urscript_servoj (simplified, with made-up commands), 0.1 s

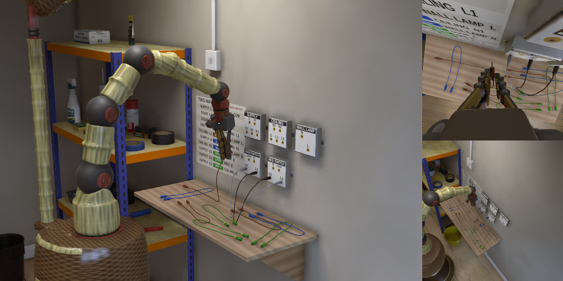R joints 13 11 22 84 2 53 -9, 657 -137 230, 18 -1 -98, -9 -100 0, 10. Torso joints 199. Base. Camera -1266 -1382 854, 80 55 -24, 57 -82 0
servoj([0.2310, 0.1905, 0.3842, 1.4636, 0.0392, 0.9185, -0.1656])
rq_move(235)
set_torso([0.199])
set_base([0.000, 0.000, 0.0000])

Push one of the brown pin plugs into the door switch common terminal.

servoj([0.2823, 0.1767, 0.3819, 1.4691, -0.0029, 0.9159, -0.0006])
rq_move(254)
